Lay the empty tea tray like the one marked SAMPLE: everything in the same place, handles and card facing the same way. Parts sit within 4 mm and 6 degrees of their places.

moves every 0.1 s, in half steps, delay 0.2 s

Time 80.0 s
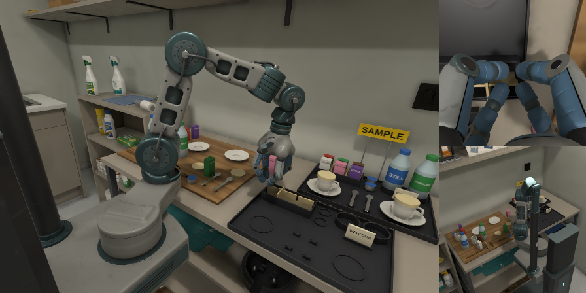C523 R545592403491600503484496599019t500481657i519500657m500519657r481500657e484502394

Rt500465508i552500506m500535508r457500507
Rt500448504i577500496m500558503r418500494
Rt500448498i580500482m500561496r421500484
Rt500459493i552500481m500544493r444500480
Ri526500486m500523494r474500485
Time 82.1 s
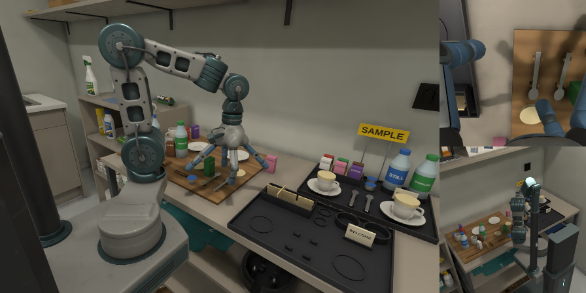C523 R508587405498600498483501599087t500449657i624500638m500555658r376500638e440499391

R428510540t500505500m500488500
R433514546503500499500t500504500m500494500
R438518550t500501500
R447526548502498501500t500505499i499500500m500495498r501500501
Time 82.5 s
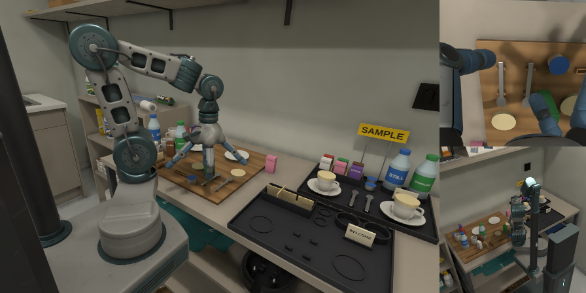C523 R492589413499600498483502599061t500461658i624500638m500541658r376500638e430500385

R461530544502498501500t500501500i500500499m500499500r499500500
R475532532t500503499i499500501m500494498r501500501e507492511
R486528519t500499501i501500499m500500501r499500500e506494514
R494516506e504498508
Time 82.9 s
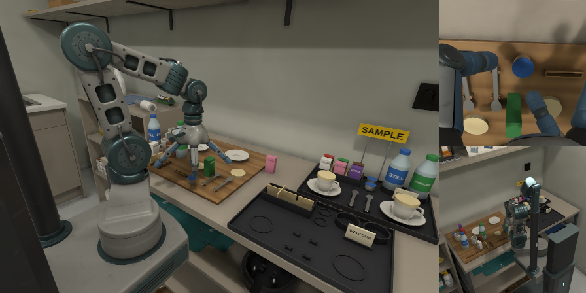C523 R482595422500600499483501598055t500464657i623500638m500538657r376500638e430499384

hold
hold
hold
R500510500t500506500m500494500
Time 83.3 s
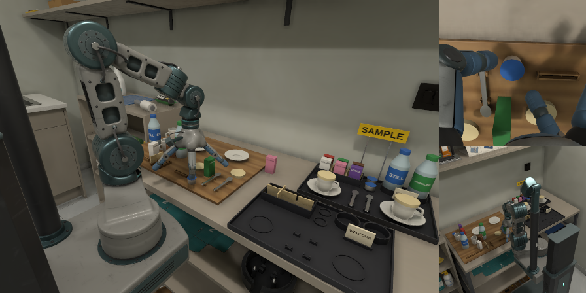C523 R481597424500600500483500598056t500463658i624500638m500538658r376500638e430499385

R500520500
R500524500t500506500m500494500
R500524500t500506500m500494500
R500522500t500506500m500494500
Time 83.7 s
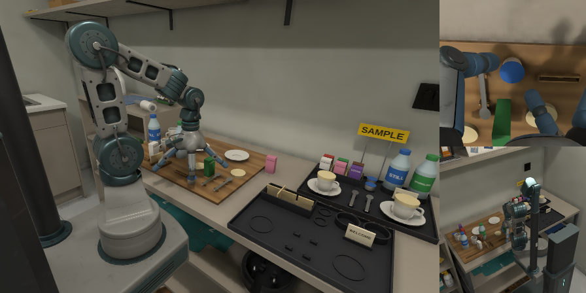C523 R481600424500600500483500598046t500468658i624500638m500533658r376500638e432499386

R502518501t500506500m500494500
Rt500506500m500494500
R500502500t500506500m500494500
Rt500503498i500500501m500495498r501500501
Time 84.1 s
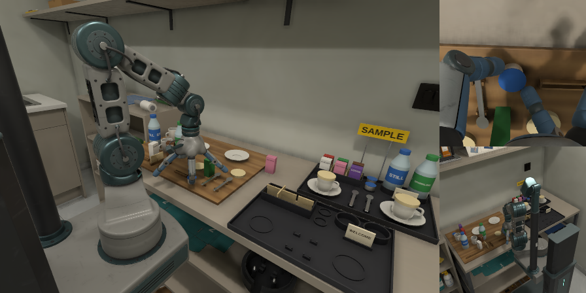C523 R481604424500600499483500598033t500475658i624500638m500527658r376500638e434498388

Rt500504497i497500503m500492496r504500503
Ri494500505r506500505
Ri493500506r507500506
Rt500504499i493500505r507500505
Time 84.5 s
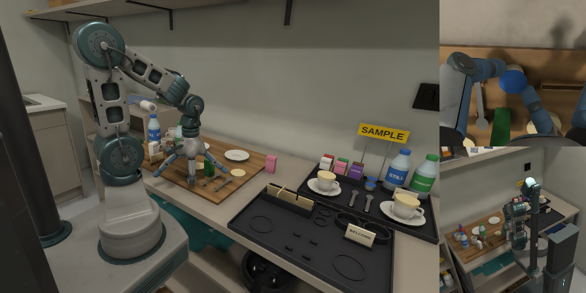C523 R481605424500600500483500598029t500477657i623500639m500525658r378500640e434499388

R500498500i493500505r507500505
R500494500i493500505r507500505
R503484499500502500500r506500504
R503472497500504500500i495500503r506500504
